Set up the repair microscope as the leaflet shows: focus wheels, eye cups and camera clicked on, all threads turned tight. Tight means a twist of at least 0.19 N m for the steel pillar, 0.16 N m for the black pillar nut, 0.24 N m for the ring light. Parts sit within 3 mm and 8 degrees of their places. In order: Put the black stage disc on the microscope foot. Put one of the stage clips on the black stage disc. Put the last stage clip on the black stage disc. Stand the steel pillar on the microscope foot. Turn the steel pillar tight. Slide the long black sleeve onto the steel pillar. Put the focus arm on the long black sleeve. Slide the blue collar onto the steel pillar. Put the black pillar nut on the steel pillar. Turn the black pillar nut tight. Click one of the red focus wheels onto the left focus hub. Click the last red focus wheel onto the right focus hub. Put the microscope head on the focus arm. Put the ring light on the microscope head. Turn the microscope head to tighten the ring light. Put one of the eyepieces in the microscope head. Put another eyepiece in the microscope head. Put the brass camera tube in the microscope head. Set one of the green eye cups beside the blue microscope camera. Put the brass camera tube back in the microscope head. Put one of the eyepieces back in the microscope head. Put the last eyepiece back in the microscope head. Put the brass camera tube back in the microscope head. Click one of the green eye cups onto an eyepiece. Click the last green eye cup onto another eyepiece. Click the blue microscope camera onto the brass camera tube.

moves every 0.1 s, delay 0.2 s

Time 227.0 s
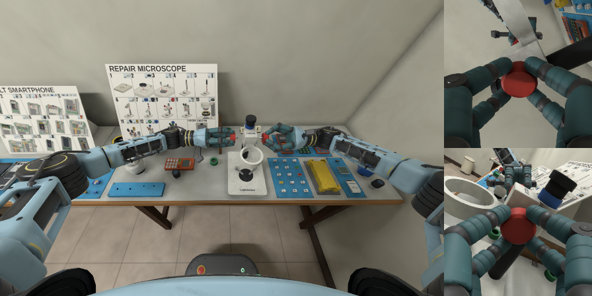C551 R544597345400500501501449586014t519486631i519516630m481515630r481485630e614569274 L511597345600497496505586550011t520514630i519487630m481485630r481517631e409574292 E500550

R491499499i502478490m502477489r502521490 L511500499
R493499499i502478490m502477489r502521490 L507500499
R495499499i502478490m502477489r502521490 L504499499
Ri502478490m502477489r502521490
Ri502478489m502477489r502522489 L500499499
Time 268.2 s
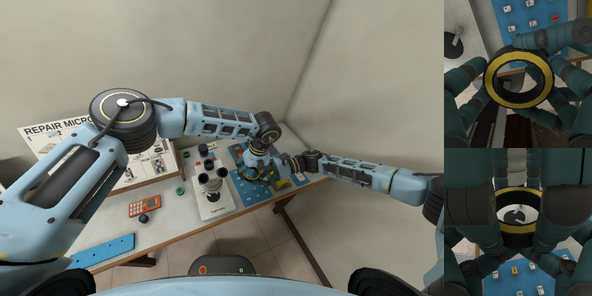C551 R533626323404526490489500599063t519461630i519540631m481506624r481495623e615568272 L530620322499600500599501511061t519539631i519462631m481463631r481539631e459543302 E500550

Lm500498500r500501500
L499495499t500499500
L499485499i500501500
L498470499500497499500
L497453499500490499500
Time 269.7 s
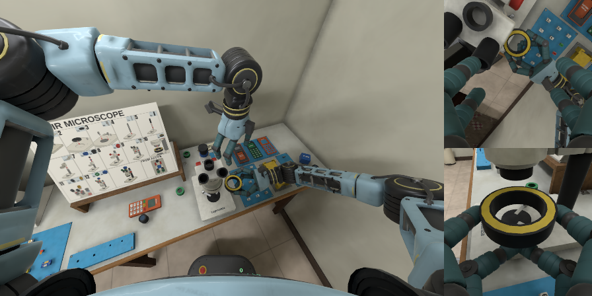C551 R514642319404525489488499599063t519461630i519540631m481506624r481495623e604580278 L508583321500600502557498582073t519545631i519456631m481455631r481545631e435518297 E500550

R470498496 L479523497499486501500
R485498497 L493515498
R495499498
hold
hold
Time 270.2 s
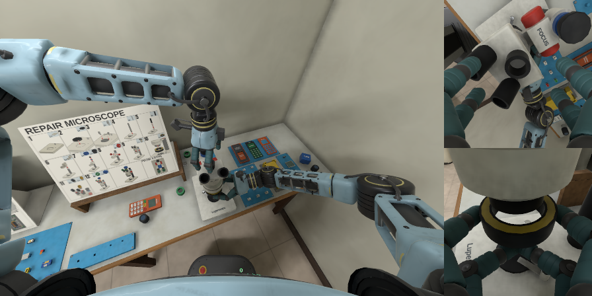C551 R496644317404526490489498599063t519461630i519540631m481506624r481495623e597584283 L492591320500600502525498597073t519545631i519456631m481455631r481545631e422519294 E500550

hold
L499500499
hold
L498501499
R501499500
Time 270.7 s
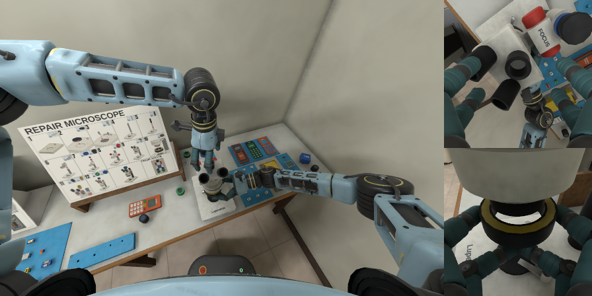C550 R496644317404526490489498599063t519461630i519540631m481506624r481495623e597584283 L492591320499600502525498597073t519545631i519456631m481455631r481545631e421519294 E500550

hold
hold
hold
L500502499t500492500i500508500m500509500r500492500
L500504499t500488500i500512500m500512500r500488500
L500507499t500488500i500512500m500512500r500488500
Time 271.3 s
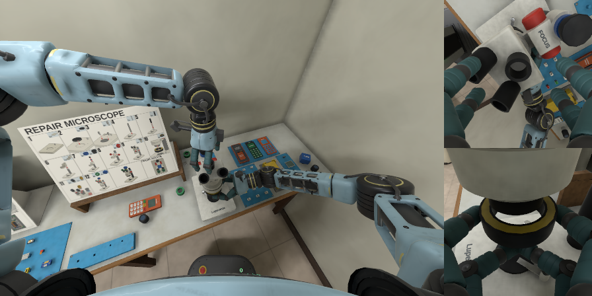C551 R496644317404526490489498599063t519461630i519540631m481506624r481495623e597584283 L491592320499600502525498597072t519544631i519456631m481456631r481545631e421519294 E500550

L500510499t500488500i500512500m500512500r500488500
L501512499t500488500i500512500m500512500r500488500
L501512499t500498500i500503500m500503500r500496500
L501512499t500491498i500514497m500514497r500485497
L500510498t500497499i500504499m500504499r500496499
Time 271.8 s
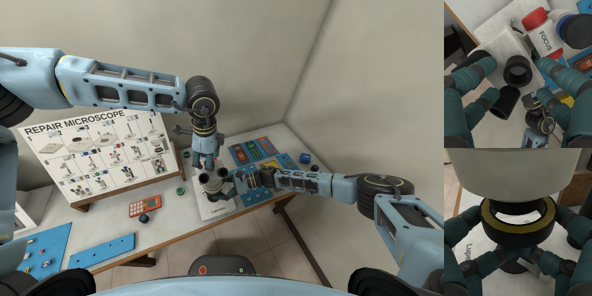C551 R496644317404526490489498599063t519461630i519540631m481506624r481495623e597584283 L492596320499600502525499597036t519525631i519473631m481473631r481527631e422521295 E500550

L499508499t500489497i500515496m500515496r500485496
L499505499t500501501i500499501m500498501r500501501e502499500
Lt500495499i500509498m500509498r500490498
Lt500504502i500495502m500495502r500505502
hold
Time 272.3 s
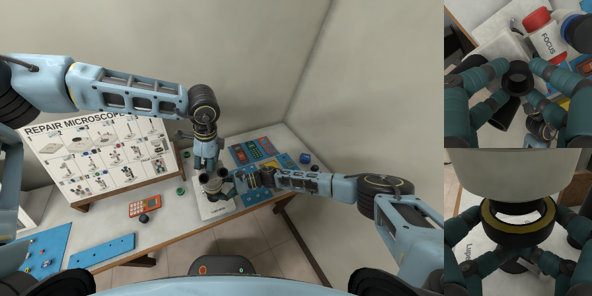C551 R496643317404526490489498599063t519461630i519540631m481506624r481495623e597584283 L492600320499600502525499597020t519519630i519483630m481483629r481517630e422522296 E500550

Li500493502m500494502r500507502
Lt500501500i500496501r500504501
Lt500495500i500505500m500505500r500495500
R499499498501500501500 Lt500491500i500505500m500510500
R499497498 Lt500495500i500505500m500505500
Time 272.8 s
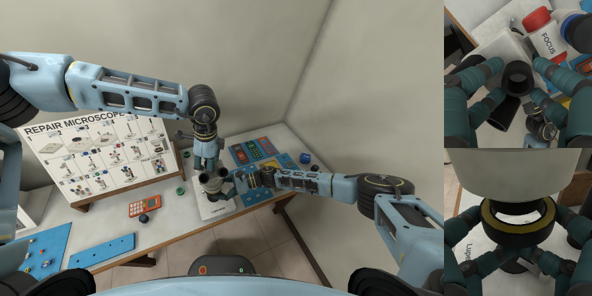C551 R496643317404526490489498599063t519461630i519540631m481506624r481495623e597584283 L492600320500600502525498597027t519521631i519479631m481479631r481521631e423521295 E500550

R498495498 Lt500494500i500505500m500505500r500495500
R498493499501500500500 Li500505500m500499500r500495500
R499493499 Lt500497499i500505498m500506498r500495498
R499493499501500500500 Lt500492496i500513494m500515494r500487494
R500494499 Lt500488493i500520490m500522489r500481490
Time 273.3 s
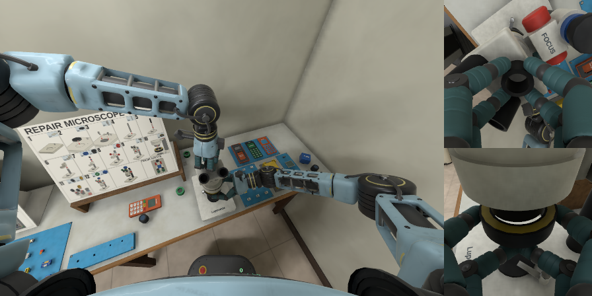C550 R495642317404525490489497599063t519461630i519540631m481506624r481495623e597584283 L492600320499600502525498597011t519513632i519485632m481484632r481514632e423521296 E500550

R500494499 Lt500489494m500521490r500481491
Lt499489495m500521490r500481491
R499498499 Li500518491r500480490
hold
hold
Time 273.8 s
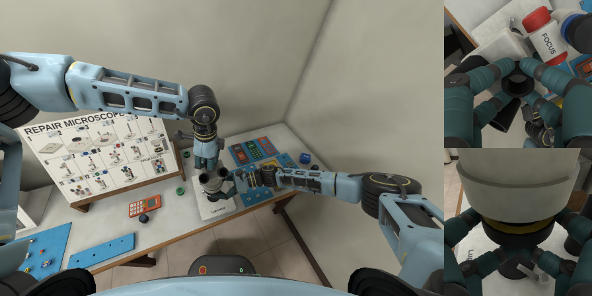C551 R495640316404525491489496599063t519461630i519540631m481506624r481495623e598582282 L492600320500600502525499597003t520509629i519489630m481488630r481513630e423522295 E500550

hold
hold
L500497498
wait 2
Lt499490495i500519489m500524488r500477488
Lt499488494i500522488m500526486r500474486
Lt499486492i500524485m500529483r500472483
Lt499487493
R499498499 Lr500472484
R499497499 Li500523486
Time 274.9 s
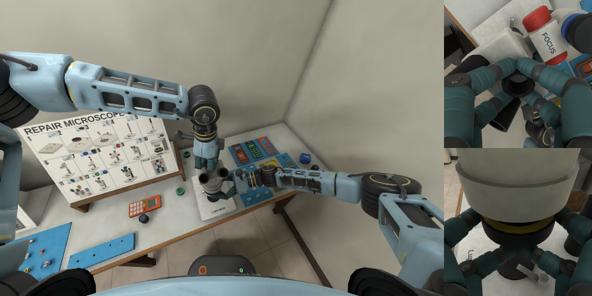C551 R495640316404525491489496599063t519461630i519540631m481506624r481495623e598582282 L492600320500600502525498597000t520506628i519491629m481488630r481513630e423521295 E500550

R500495499
R500493499
R500493499
R499494498 Lt498490495i500522487m500527485
Lm500526485r500473485
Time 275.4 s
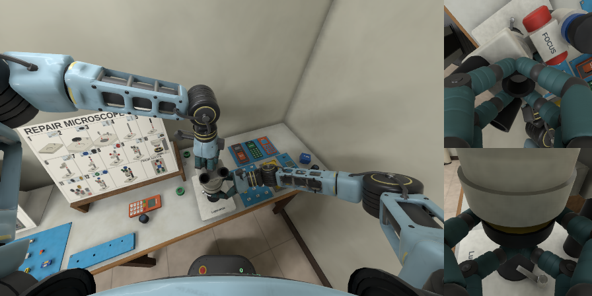C551 R495638316404525491489496599063t519461630i519540631m481506624r481495623e599582282 L492600320500600502525498597000t520505627i519491629m481489630r481513630e423521295 E500550

R499497499 Lt498494497i500518490m500523488r500477488
Lt498497499i500512494m500517492r500482492
hold
Li500513493m500518491r500481491
L500499499500502500500t499494496i500516491m500521488r500477488
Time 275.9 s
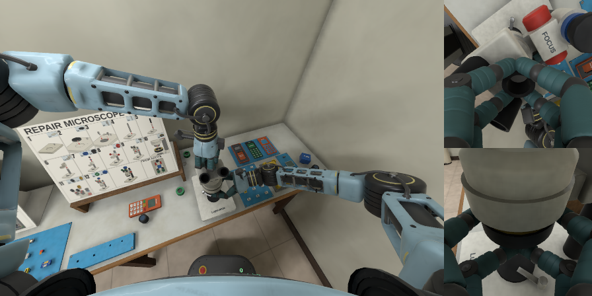C551 R495637316404526491489496599063t519461630i519540631m481506624r481495623e599581283 L492599320500600502525498597000t520505628i519492629m481488630r481514631e423521295 E500550

L502499499500515500500t499492495i500518490m500523487r500476487
L504499499500530500500t499492496
L506499499500547501500t498491495i500520488m500525486r500474485
L508499498500558501500t498496498i500514493m500518491r500480490
L509499496500564501500
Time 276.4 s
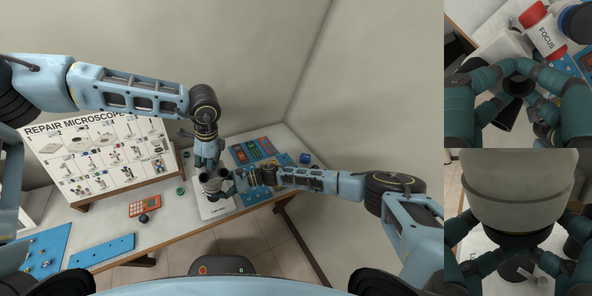C551 R495637316404526491489496599063t519461630i519540631m481506624r481495623e599581283 L493599320500600502540499592000t520504627i519492629m481489630r481514631e423522296 E500550

L509499494500566501500e505508505
L508499492500567501500
L507498491500567501500
L505498490500567501500
L503498489500566500500t498495497i500515492m500518490r500479489
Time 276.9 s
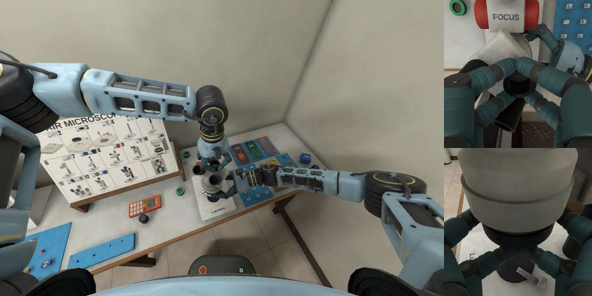C551 R495637316404525491489496599063t518461630i519540631m481506624r481495623e599581282 L496600318499600502598500521000t520505627i519492629m481490630r481514630e425527298 E500550

L500499488500566500500t498493496i500518490m500521488r500476487e496507501
L498498488500567501500t498491495i500520488m500523486r500473485e495504500
L496498489500567501500t498490495i500522487m500525485r500472484
L495498489500567501500
L494498491499566501500r500472484
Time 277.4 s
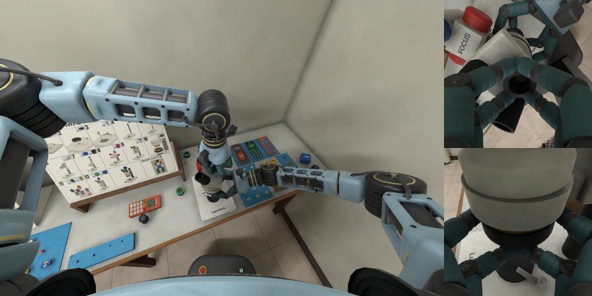C551 R495637316404525491489495599063t518461630i519540631m481506624r481495623e599581282 L497600314499600502569502428000t520505627i519492628m481491630r481513630e424530299 E500550

R499499499 L492498492500566501500
L491498494500567501500t498492495i500520488m500523486r500473485e490506498
L490498495499567501500t498492496i500519489m500522487r500474486e488504497
L490498498499567501500t498496498i500518490m500520488r500475487
L491498500500563501500t498497498i500517490m500518489r500476487
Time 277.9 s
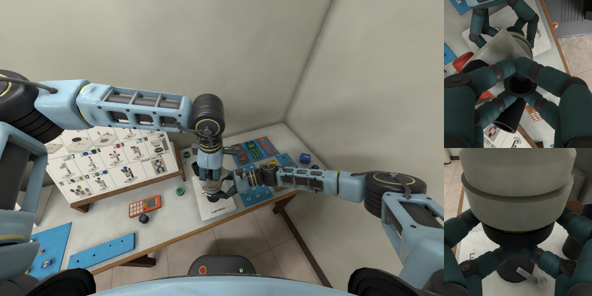C551 R495637316404525491489496599063t518461630i519540631m481506624r481495623e599581282 L495600311499600502475502403000t521501625i519493628m481492629r481513630e420534299 E500550

L494498500500544501500t498497499i500517491m500517490r500477488
L496498500t498498499i500516491m500516491r500478489
L498498499500507500500
L499498499i500516491m500515491r500479489
Lt498499499i500515492m500515492r500479490
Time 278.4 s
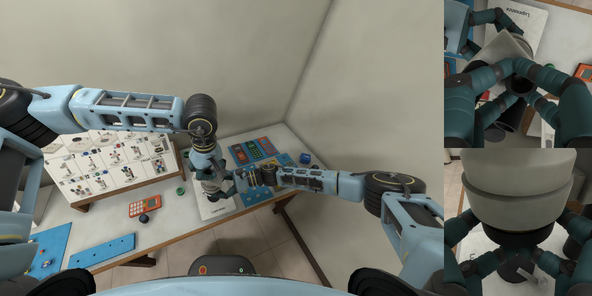C551 R495638316404526491489496599063t518461630i519540631m481506624r481495623e599581283 L491600311499600502414500450000t521502626i519492629m481493629r481513630e417536298 E500550

Lm500514492r500480490
Lt498503501i500508495m500508495r500486493
Lt498512504i500496500m500496500r500498498
Lt498519505i500488502m500487502r500506500
Lt498520505i500488502m500485502r500507500
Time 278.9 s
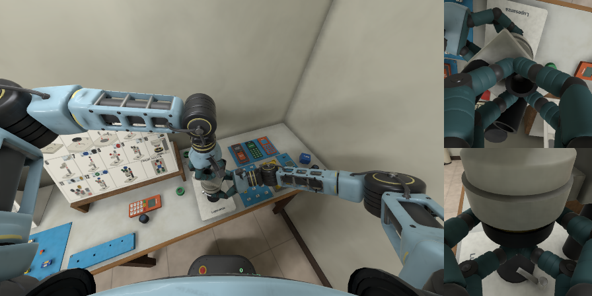C551 R495638316404526491489496599063t518461630i519540631m481506624r481495623e599581283 L491600311500600502413500451000t521502626i519492629m481493629r481514630e416536298 E500550

Lt498520505m500488502r500505500
Lt497518504
L499500498t497519504
L499499498t497519504m500492502r500499500
L499497498t496520504m500491502r500498500
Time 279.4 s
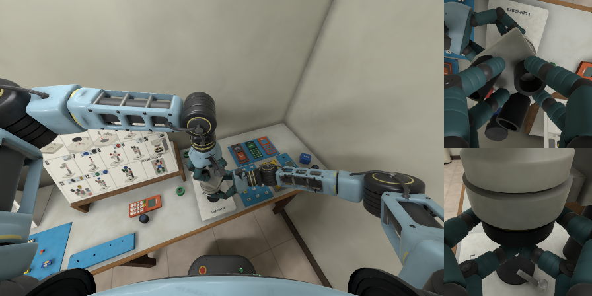C551 R495637316404526491489495599063t518461630i519539631m481506624r481495623e599581283 L491599312500600502413501451018t521514629i519480631m481483630r481524631e416536298 E500550

L499494497500498501500t497521503i500497501m500490502r500497499
L499492497500486501500t496521503i500496501m500490502r500496499
L499491497500470501500t496521503i500494502m500490502r500494499
L499493497500453500500t496520502m500496501r500492498e502490498
L500497498501441500500t500496499i500499500m500502499r500496499
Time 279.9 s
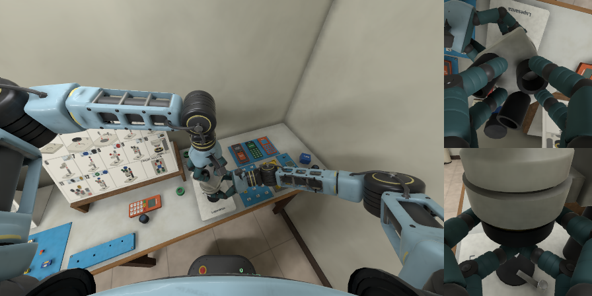C551 R495637316404526490489495599063t518461630i519539631m481506624r481495623e599581282 L492598312501600502416501446021t520519630i519482630m481478631r481528632e416536298 E500550

L500499499500435499500t502487499m500504499r500499500
L499499499500433499500t502486498m500504499r500501500
L499499499500432499500t501492499i500501500
L499499498501432499500e502490498
L500500498501432499500
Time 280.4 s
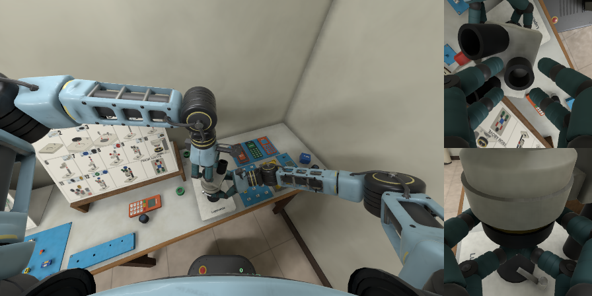C551 R495638316404526490489496599063t518461630i519539631m481506624r481495623e599581283 L491596311500600502486502401031t518525632i519478631m481477631r481521631e417532297 E500550

L500500499501432499500
L500500499500432498500e503492498
L500499499500432499500
L500499498500432499500
L500499499501432499500e504489497
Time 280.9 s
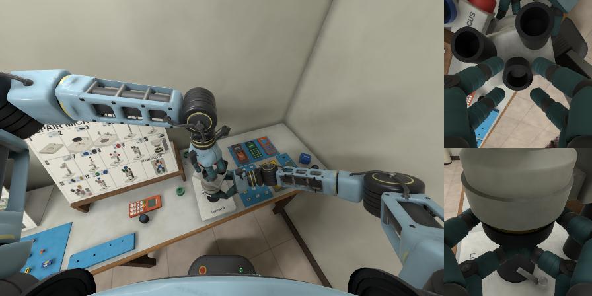C551 R495638316404526490489496599063t518461630i519539631m481506624r481495623e599581283 L491597311500600502579502438027t518522631i519478631m481478631r481522631e417528296 E500550

L499499499501432499500
L499500499501432499500
L499500498500432499500e504488496
L500499498500432499500
L500499499500432499500
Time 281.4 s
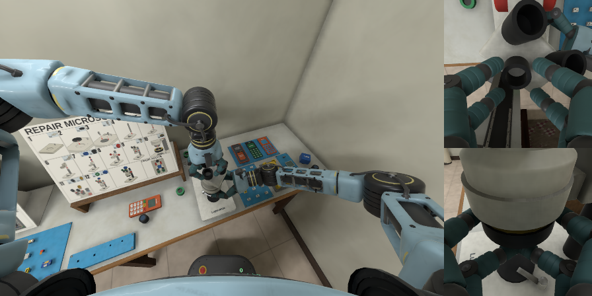C551 R495638316404526490489496599063t518461630i519539631m481506624r481495623e599581283 L491597311499600502593500537027t518522631i519478631m481478631r481522631e419523295 E500550

L500499499501433499500
L499500499501433499500
L500499498500432499500e507486494
Ri500447476r500517489 L500499499500432498500
L500500499500432499500
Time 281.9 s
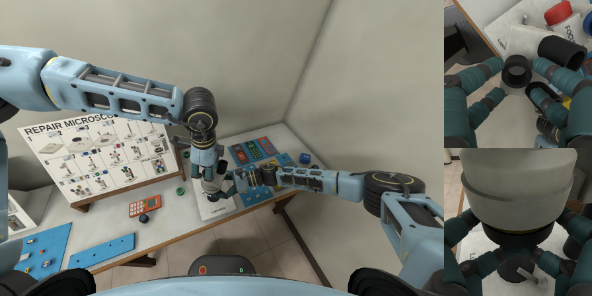C551 R495638316404526490489496599063t518461630i519539631m481506624r481495623e599581283 L491597311499600502515498599027t518522631i519478631m481478631r481522631e421518293 E500550

L499505499501432499500
L499510499500436499500
L499509499500455499500
hold
hold
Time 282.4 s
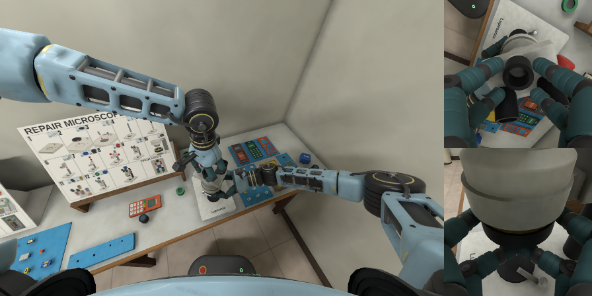C551 R495638316404526490489496599063t518461630i519539631m481506624r481495623e599581283 L491598311499600502422498563027t518522631i519478631m481478631r481522631e424512290 E500550

hold
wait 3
L500500498
L500501498
hold
hold
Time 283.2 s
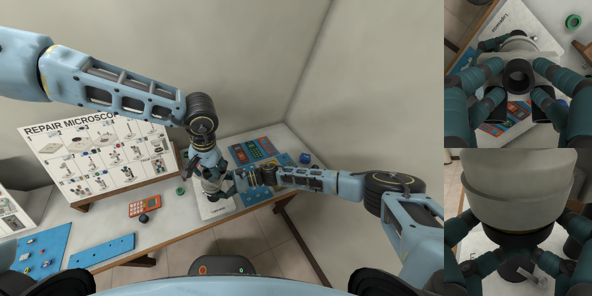C551 R495638316404526490489497599063t518461630i519539631m481506624r481495623e599581283 L491599311500600502412499547027t518522631i519478631m481478631r481521631e425511290 E500550

hold
Lt500494500i500506500m500505500r500495500
Lt500489500m500511500r500490500
L499499499t500495500i500506500
Lt500499500i500506500m500505500r500495500
Lt500498499i500502499m500501499r500499499
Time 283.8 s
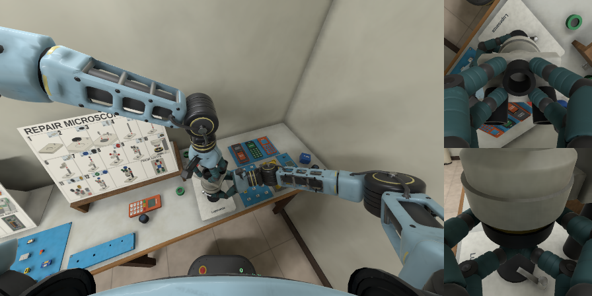C551 R495638316404526490489497599063t518461630i519539631m481506624r481495623e599581283 L491600311500600502412499547018t518516631i519482631m481483631r481517631e425511290 E500550

Lt500489496i500512495m500512495r500488495
Lt500482492i500523488m500523488r500477488
Li500522489
Lt500487494i500520490m500520490r500481491
Lt499485493i500523488m500522488r500480490
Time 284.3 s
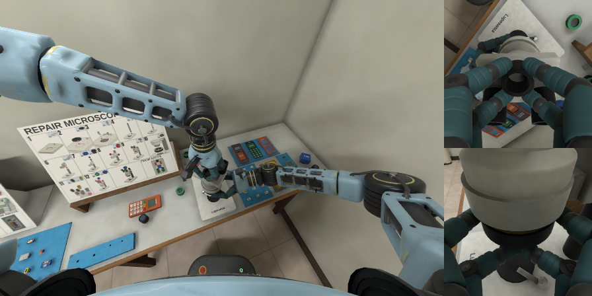C551 R495637316404526490489496599063t518461630i519539631m481506624r481495623e599581283 L491600311500600502412499547009t519511630i519487630m481488630r481511630e425511290 E500550

Lt499484492i500526486m500524486r500478488
Lt499482491i500529483m500527484r500476486
L499498499501502500500
L498498500501514500500
L496498502500530500500i500528484m500525486e494506503
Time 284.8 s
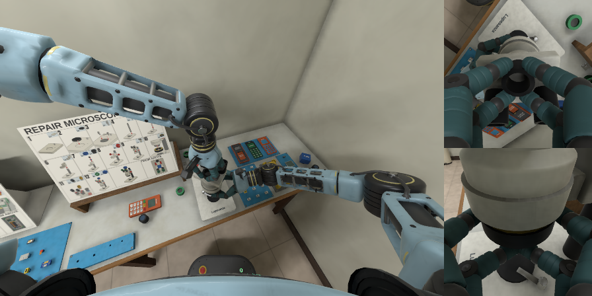C551 R495637316404526490489496599063t518461630i519539631m481506624r481495623e599581283 L491600311500600502412499547008t520511630i519488630m481490629r481509629e425511290 E500550

L494499504500547501500e491510505
L493499507500559501500e489514506
L494499509500566501500e489517506
L496498510500568501500t497485492i501526485m501522486e491518507
L498498510500568501500i501526485r501478487e494516507
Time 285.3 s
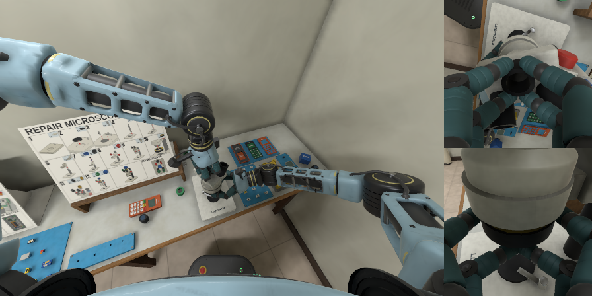C550 R495638317404526491489497599063t519461630i519539631m481506624r481495623e599581283 L489600313500600502454499589005t521509629i519488630m481492629r481509629e422515292 E500550

L500498511501568501500
L503499510501569501500t498486493i501526486m501522487r501478488
L505499509501569501500
L507499508500569501500
L508499506500569501500i501525486m501521487r501479488e506512507
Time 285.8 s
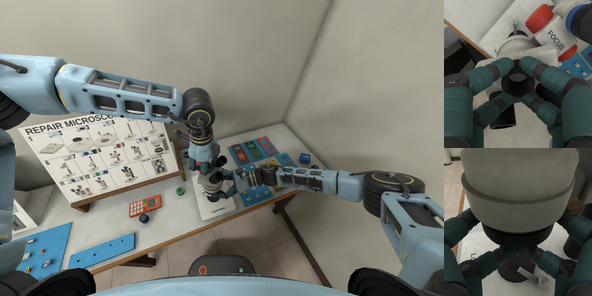C550 R495638317404526491489497599063t519461630i519539631m481506624r481495623e599581283 L489600318499600502554499584005t520509629i519488630m481492629r481509629e420522295 E500550

L510499504500569500500e506510506
L510499502500568500500t497487493i501525486m501521488r501479488e506508505
L511499499500568500500t498486493m500521487r500478487
L510499496500569501500t498488494i500522488m500519489r500480489
L510499494500569501500t498486493i500525486m500521487r500478487
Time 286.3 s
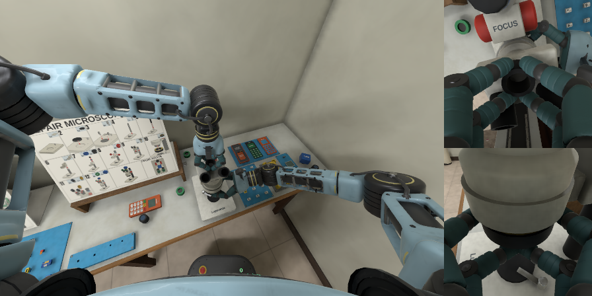C550 R495638316404525491489497599063t519461630i519539631m481506624r481495623e599581283 L493600320499600502600501496005t520509629i519488630m481492629r481509629e422527298 E500550

L509499492500569500500t498488494i500523488m500518490r500480489
L507499490499569500500t498487493i500525486m500520488r500478487
L505499489499569501500e500506502
L503499487499569501500e501506502
L502499486500568501500e498505501
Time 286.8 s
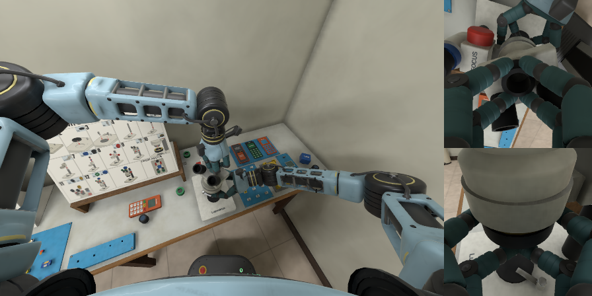C551 R495637316404525491489496599063t518461630i519539631m481506624r481495623e599581282 L497600317499600502546502411004t521508629i519488630m481493629r481509629e424531299 E500550

L500499486500568501500e496507501
L497499487499569501500e494507500
L495498488499569501500e492507499
L493498490499565501500e493507499
L495498493499545501500e494504499
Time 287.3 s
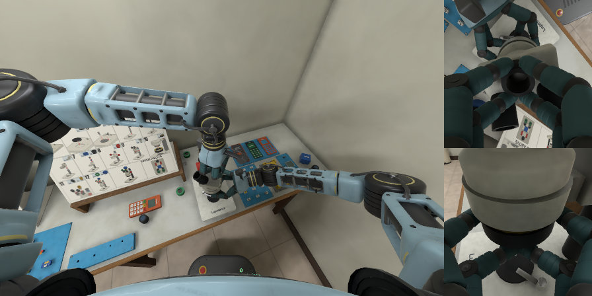C551 R495638316404525491489495599063t518461630i519539631m481506624r481495623e599581282 L497600313499600502446502416004t521508629i519488630m481493629r481509629e423534300 E500550

L497498495499523500500
Lt497489495i500521489m500517491r500482490
L500498498500502500500t497488494i500523488m500519489r500480489
Lt498487493i500525487m500520488r500478488
Li500524487r500479488
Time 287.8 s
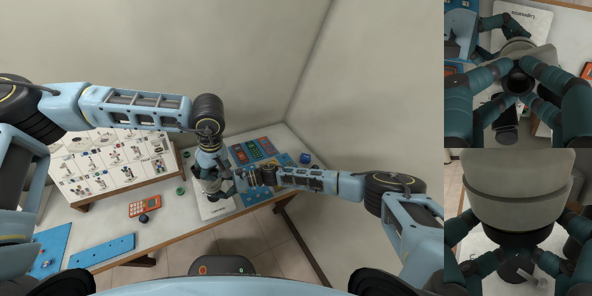C551 R495637316404525491489496599063t518461630i519539631m481506624r481495623e599581282 L495600311500600502412501453005t521509629i519488630m481493629r481509629e420535299 E500550

Lt498492496i500517492m500513493r500486493
Lt498504500i500502498m500498499r500501499
Lt498512502i500492501m500487502r500511502
Lt498513502i500490501m500486502r500513502
Lt499511501i500491501m500486502r500513502
Lt499504501i500493501m500490502r500506501
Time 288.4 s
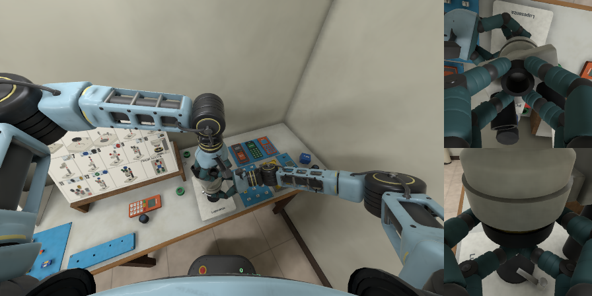C551 R495637316404525491489496599063t518461630i519539631m481506624r481495623e599581282 L495600311500600502411501453017t520516630i519484630m481486630r481514630e420535299 E500550

Li500498500m500496501
Lt500499500i500501500m500501500r500503501
L499497498
L499493498500497500500m500503500
L499492499500485500500t500499500m500502500r500504501
L499492499500469499500r500502500
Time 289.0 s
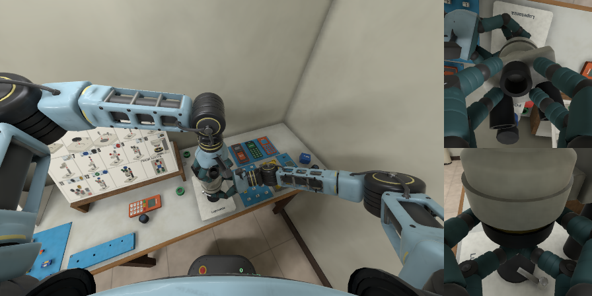C551 R495638316404526491489497599063t519461630i519539631m481506624r481495623e599581283 L495599311500600502412501453029t519522631i519478631m481476631r481521631e420535300 E500550

L499495499500452499500r500499500
L499497499500441499500e501492498
L500499499500435499500
L500499499501433499500
L500499499501432499500
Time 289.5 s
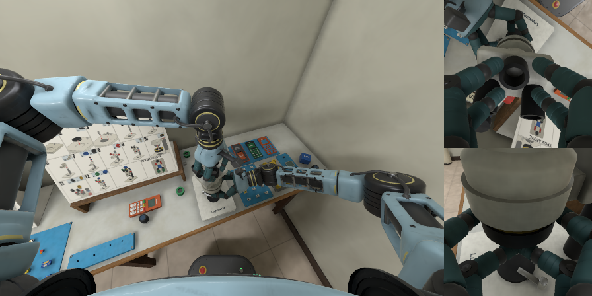C551 R495638316404526490489497599063t519461630i519539631m481506624r481495623e599581283 L495597311500600502446501416027t519521631i519478631m481478631r481523632e420533299 E500550

L499500498501432499500e502490498
L499500499500432499500
L499499499500432498500
L500499499500432498500e502490497
L500499499501432499500
